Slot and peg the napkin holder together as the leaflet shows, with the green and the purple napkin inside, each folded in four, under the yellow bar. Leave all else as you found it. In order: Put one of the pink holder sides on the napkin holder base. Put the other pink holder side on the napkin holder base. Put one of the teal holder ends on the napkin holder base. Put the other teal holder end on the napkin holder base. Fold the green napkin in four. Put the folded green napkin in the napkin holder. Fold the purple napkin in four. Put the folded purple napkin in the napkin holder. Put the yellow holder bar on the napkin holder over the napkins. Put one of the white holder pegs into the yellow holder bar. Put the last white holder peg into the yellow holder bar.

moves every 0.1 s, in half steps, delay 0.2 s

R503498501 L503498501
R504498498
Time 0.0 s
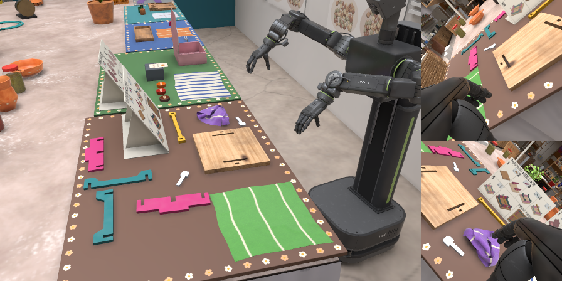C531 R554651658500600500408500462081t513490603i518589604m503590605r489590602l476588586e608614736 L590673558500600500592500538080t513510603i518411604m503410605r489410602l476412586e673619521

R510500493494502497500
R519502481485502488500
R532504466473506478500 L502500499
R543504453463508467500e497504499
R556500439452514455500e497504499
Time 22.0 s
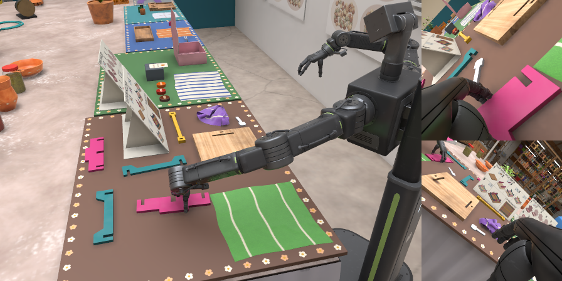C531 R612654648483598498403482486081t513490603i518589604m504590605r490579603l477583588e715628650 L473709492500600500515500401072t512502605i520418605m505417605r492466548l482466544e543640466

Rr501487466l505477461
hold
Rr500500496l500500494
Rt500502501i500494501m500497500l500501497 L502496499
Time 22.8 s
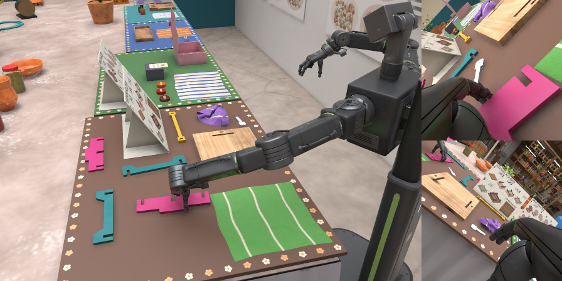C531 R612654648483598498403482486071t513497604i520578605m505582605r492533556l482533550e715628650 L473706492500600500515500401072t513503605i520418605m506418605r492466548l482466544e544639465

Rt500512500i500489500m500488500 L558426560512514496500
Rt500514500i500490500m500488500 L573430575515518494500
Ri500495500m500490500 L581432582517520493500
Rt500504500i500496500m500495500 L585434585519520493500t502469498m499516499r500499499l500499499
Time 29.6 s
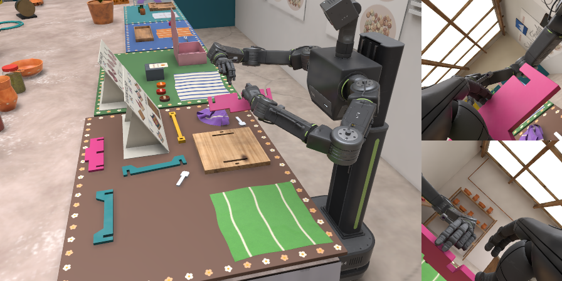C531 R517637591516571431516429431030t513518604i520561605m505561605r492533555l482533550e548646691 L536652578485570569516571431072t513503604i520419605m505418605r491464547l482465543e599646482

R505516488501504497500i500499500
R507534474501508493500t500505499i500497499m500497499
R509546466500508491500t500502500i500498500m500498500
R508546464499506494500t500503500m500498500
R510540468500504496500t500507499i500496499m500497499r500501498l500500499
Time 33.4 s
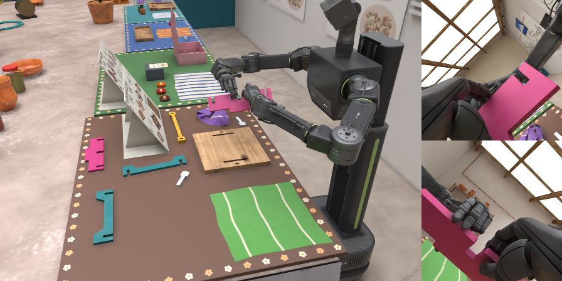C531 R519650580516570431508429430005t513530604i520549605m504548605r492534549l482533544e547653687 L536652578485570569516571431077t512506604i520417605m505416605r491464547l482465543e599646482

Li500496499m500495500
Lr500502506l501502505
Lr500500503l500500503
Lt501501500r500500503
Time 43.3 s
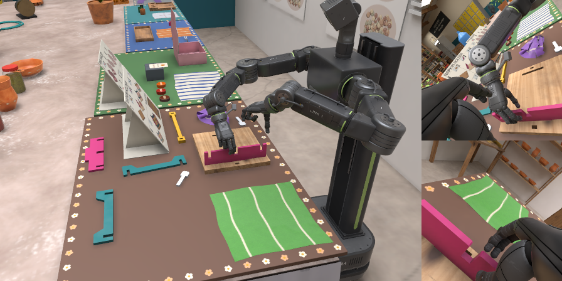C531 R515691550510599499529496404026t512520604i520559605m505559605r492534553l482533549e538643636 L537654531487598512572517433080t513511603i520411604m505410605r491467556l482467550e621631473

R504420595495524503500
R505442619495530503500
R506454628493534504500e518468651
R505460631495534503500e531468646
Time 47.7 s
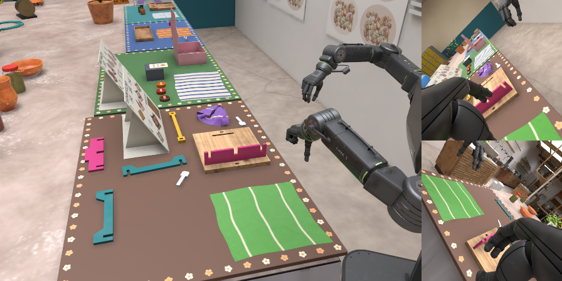C531 R601654576485598490419482444026t512520604i520559605m505559605r492534555l482533550e696628618 L567654487496598517524517405080t513511603i520411604m505410605r491467556l482467550e605631390

B470560457
B471557458
B472554460
B474550463
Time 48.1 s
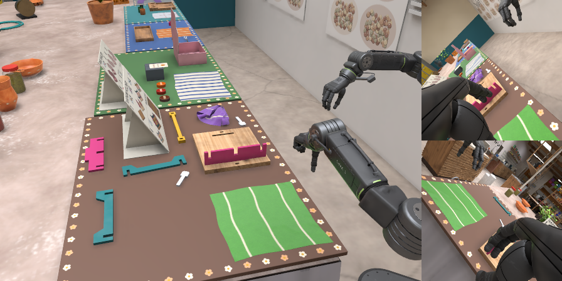C531 R616654559484598492412482456026t512520604i520559605m505559605r492534555l482533550e715628588 L570654475498598517511517402080t513511603i520411604m505410605r491467556l482467550e595631374

B476547466
B478543469
B480538471
B482534475
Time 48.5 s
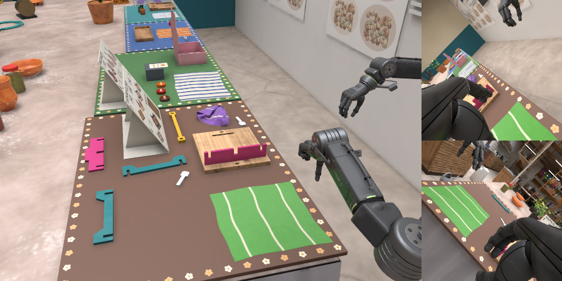C531 R626654543483598493408482465026t512520604i520559605m505559605r492534555l482533550e727628563 L572654464500598517501517402080t513511603i520411604m505410605r491467556l482467550e585631362

B484529479
B487524482
B490519485
B493514490
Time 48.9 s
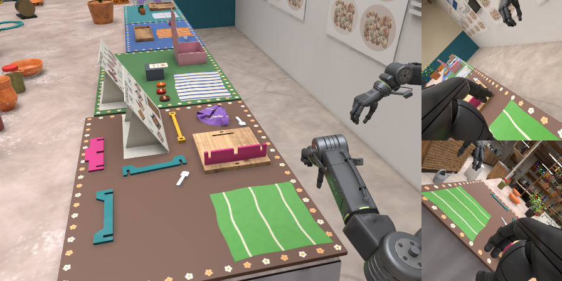C531 R631654533483598495406482471026t512520604i520559605m505559605r492534555l482533550e733628549 L572654458501598517494517402080t513511603i520411604m505410605r491467556l482467550e580631357

B495508494
B498504497
B498506495
B495515490
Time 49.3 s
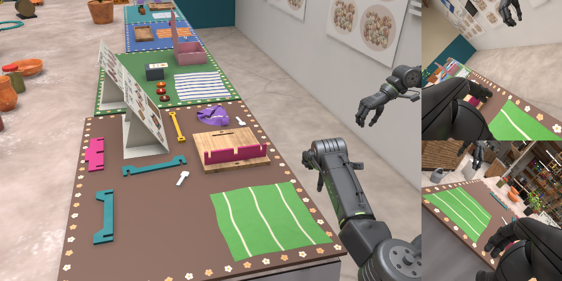C531 R633654528483598495405482475026t512520604i520559605m505559605r492534555l482533550e736628540 L572654455502598517491518402080t513511603i520411604m505410605r491467556l482467550e577631353

B491526482
B488537474
B486546468
B484553463
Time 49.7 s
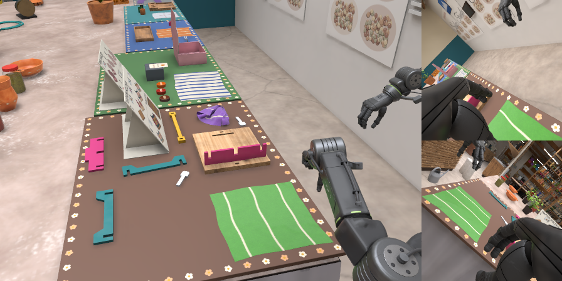C531 R635655525483598495404482478026t512520604i520559605m505559605r492534555l482533550e737628533 L571654454502599517488517402080t513511603i520411604m505410605r491467556l482467550e573631351

B483559458
B482563455
B481564455
B481563455
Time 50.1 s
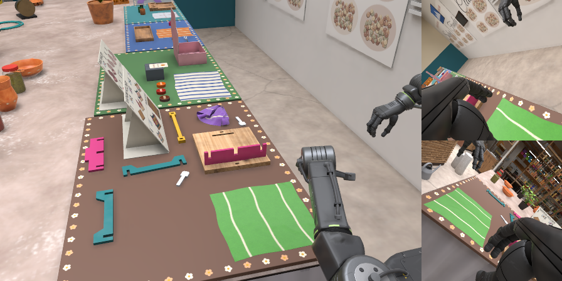C531 R637654509482598497402482488026t512520604i520559605m505559605r492534555l482533550e740628507 L566654445504598517477517404080t513511603i520411604m505410605r491467556l482467550e557631343

B482561457
B483557460
B485551464
B487543469
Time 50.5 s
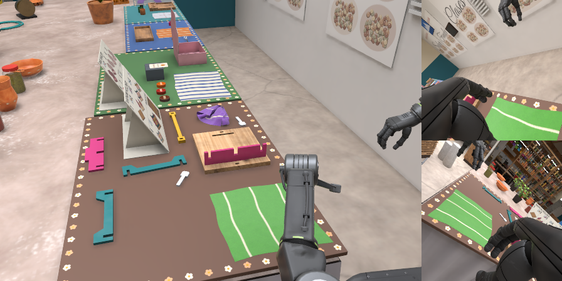C531 R638654490482598500402482501026t512520604i520559605m505559605r492534555l482533550e740628475 L559654436506598516465518408080t513511603i520411604m505410605r491467556l482467550e537631337

B489533476
B492523484
B496512492
B499505497
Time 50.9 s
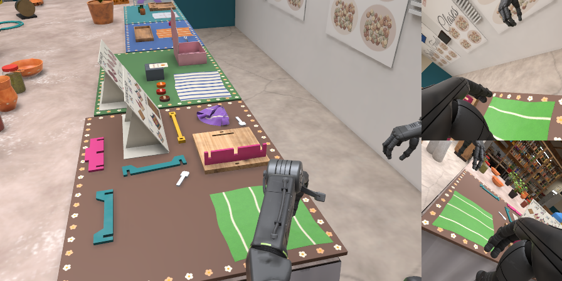C531 R637654476482598502402482511026t512520604i520559605m505559605r492534555l482533550e737628449 L553654430508598516456518412080t513511603i520411604m505410605r491467556l482467550e520631333

B499505497
B498509493
B497515489
B496521486
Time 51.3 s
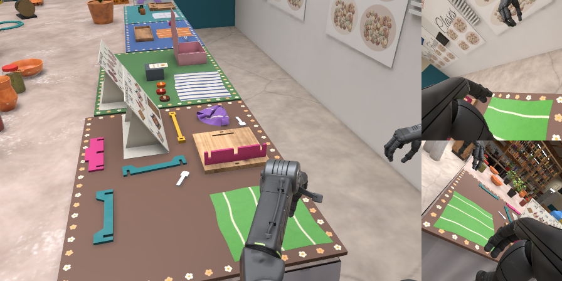C531 R637654475482598502402482512026t512520604i520559605m505559605r492534555l482533550e736628448 L553654430508599515455517412080t513511603i520411604m505410605r491467556l482467550e519631333

B495526482
B494531479
B494536476
B493540472
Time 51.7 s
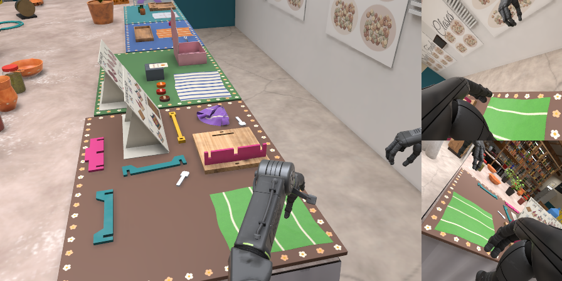C531 R635654469482598503403482516026t512520604i520559605m505559605r492534555l482533550e734628439 L549654428508598515451517414080t513511603i520411604m505410605r491467556l482467550e512631333

B492545469
B491549467
B491553464
B490556461
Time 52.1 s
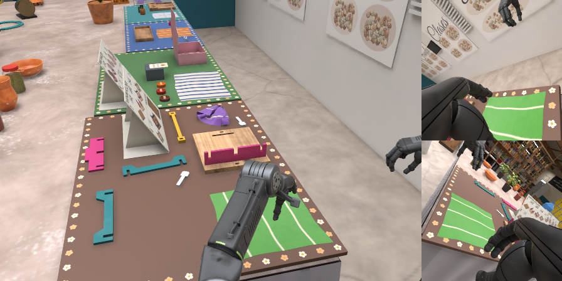C531 R631654459482598504405482525026t512520604i520559605m505559605r492534555l482533550e725628416 L542654425510599514444517419080t513511603i520411604m505410605r491467556l482467550e493631334

B490560459
B490563457
B489566455
B488568453
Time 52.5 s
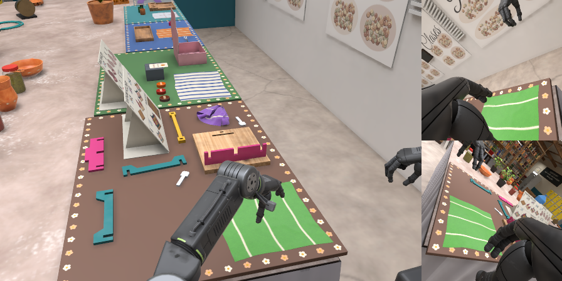C531 R624654445483598506408482536026t512520604i520559605m505559605r492534555l482533550e711628391 L531654423511598513434517426080t513511603i520411604m505410605r491467556l482467550e471631338

B488570452
B489572451
B489573450
B488574449
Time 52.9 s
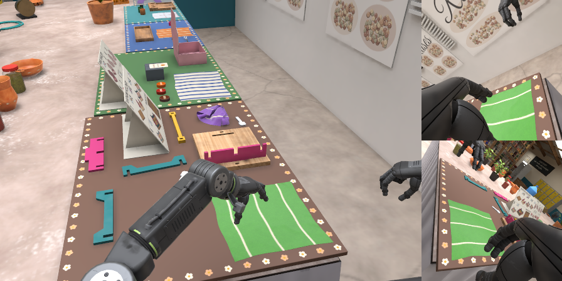C531 R614654430484598509414482549026t512520604i520559605m505559605r492534555l482533550e692628364 L519654421513598511425517436080t513511603i520411604m505410605r491467556l482467550e447631346

B488575449
B488575449
B488575449
B488574449
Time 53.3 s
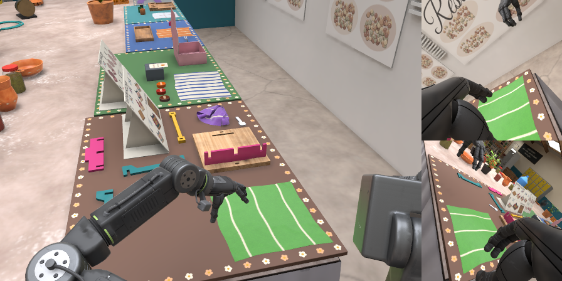C531 R602654418486598510422482559026t512520604i520559605m505559605r492534555l482533550e674628345 L507654422515598509417517447080t513511603i520411604m505410605r491467556l482467550e429631355

B488573450
B488572451
B489570452
B489568453
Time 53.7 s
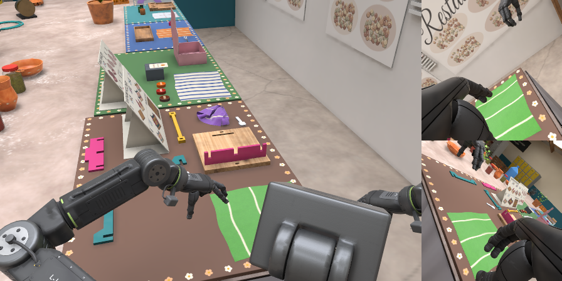C531 R585654404488598513433482572026t512520604i520559605m505559605r492534555l482533550e640628318 L491654424516598507409517462080t513511603i520411604m505410605r491467556l482467550e401631374

B489566455
B489563457
B490560459
B490557461
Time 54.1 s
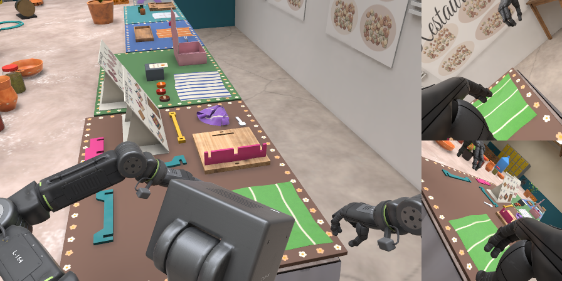C531 R571654397489598514442482580026t512520604i520559605m505559605r492534555l482533550e620628306 L481654428517598505405517473080t513511603i520411604m505410605r491467556l482467550e388631386

B491553464
B492549467
B492545469
B492541472
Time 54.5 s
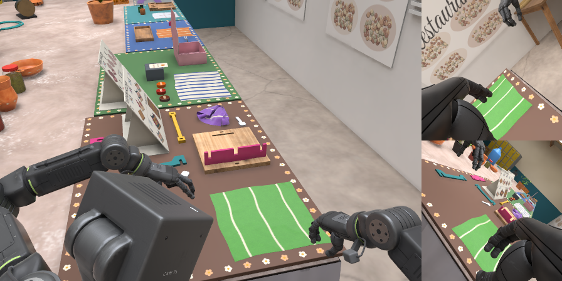C531 R556654390491598516453482586026t512520604i520559605m505559605r492534555l482533550e590628293 L470654433517598503403518486080t513511603i520411604m505410605r491467556l482467550e371631405

B493536476
B494531479
B495526482
B496521485
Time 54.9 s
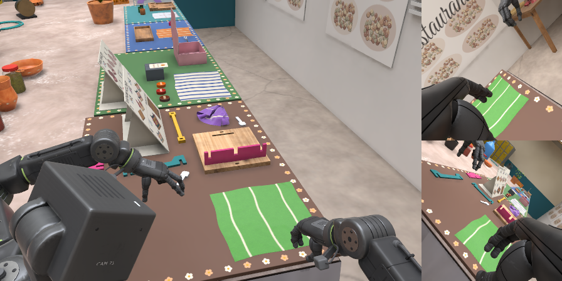C531 R547654388492598516459482590026t512520604i520559605m505559605r492534555l482533550e576628289 L464654436517598501402518493080t513511603i520411604m505410605r491467556l482467550e365631414

B497516489
B498511493
B499505496
hold
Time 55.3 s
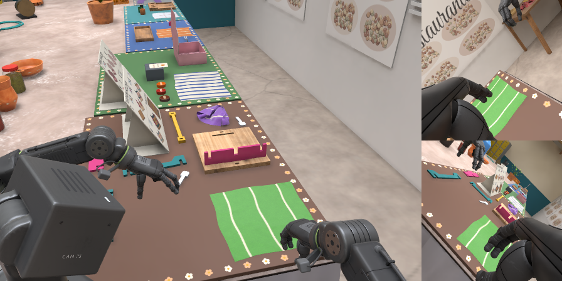C531 R541654386493598516464482591026t512520604i520559605m505559605r492534555l482533550e565628286 L461654439517598500402518497080t513511603i520411604m505410605r491467556l482467550e360631422

hold
hold
hold
hold
